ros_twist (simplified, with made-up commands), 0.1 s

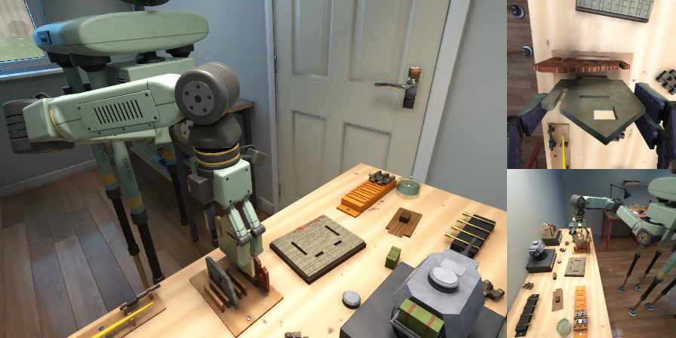R 656 -176 122, 0 0 -100, 100 -6 0, 95. Camera 961 -397 444, -64 61 -46, 71 70 -7

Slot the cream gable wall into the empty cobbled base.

twist: {linear: {x: 0.004, y: 0.014, z: 0.230}, angular: {x: 0.00, y: -0.01, z: -0.41}}
gripper: {position: 0.092}
